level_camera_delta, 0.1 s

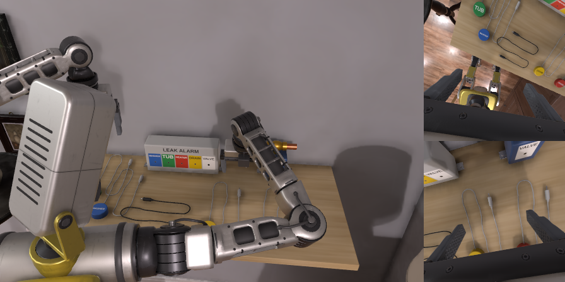R 88 666 838, 4 95 31, 99 0 -12, 110. L -308 466 751, 0 100 0, 100 0 10, 110. Base. Camera 1698, -1 56 83, 100 2 0

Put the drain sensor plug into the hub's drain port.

R490501509503498500500 L500500500 B500500500
